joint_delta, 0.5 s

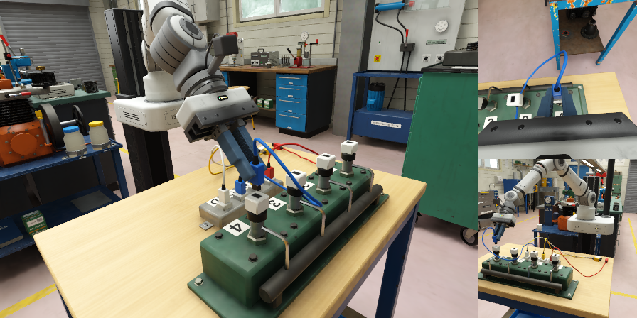R joints 28 50 79 58 21 -78, 773 -310 194, 67 -2 -74, -2 -100 1, 14. Torso joints 569. Base. Camera 1015 -579 357, -65 66 -38, 72 69 -5

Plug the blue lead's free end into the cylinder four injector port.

R500519496536492461486 B500500500
